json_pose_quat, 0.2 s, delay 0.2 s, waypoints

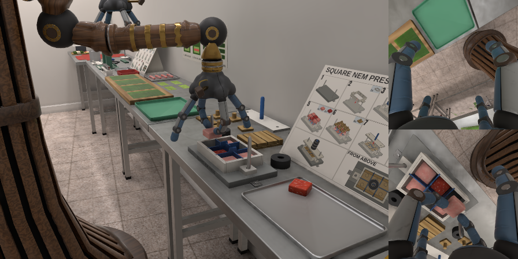R 390 -369 88, 0 0 -100, 26 97 0, 37, tips 0 -28 163, 122 0 174, 0 29 163, -122 0 174. L 425 252 325, 0 0 -100, 0 -100 0, 195, tips 0 110 179, 110 0 179, 0 -110 179, -110 0 179. Base. Camera -236 -1057 424, 59 73 -34, 77 -63 -2
{"right": {"position": [0.390, -0.369, 0.088], "rotation": [0.000, -0.130, -0.992, 0.002], "gripper": 0.037, "thumb": [0.000, -0.028, 0.163], "index": [0.122, 0.000, 0.174], "middle": [0.000, 0.029, 0.163], "ring": [-0.122, 0.000, 0.174]}, "left": {"position": [0.425, 0.252, 0.325], "rotation": [0.000, 1.000, 0.000, -0.001], "gripper": 0.195, "thumb": [0.000, 0.110, 0.179], "index": [0.110, 0.000, 0.179], "middle": [0.000, -0.110, 0.179], "ring": [-0.110, 0.000, 0.179]}, "base": [0.000, 0.000, 0.000]}

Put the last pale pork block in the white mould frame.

{"right": {"position": [0.389, -0.369, 0.079], "rotation": [-0.001, -0.131, -0.991, 0.001], "gripper": 0.024, "thumb": [0.000, -0.025, 0.160], "index": [0.121, 0.000, 0.174], "middle": [0.000, 0.023, 0.159]}, "left": {"position": [0.425, 0.251, 0.325], "rotation": [0.000, 1.000, 0.000, 0.000]}, "base": [0.001, 0.001, 0.000]}
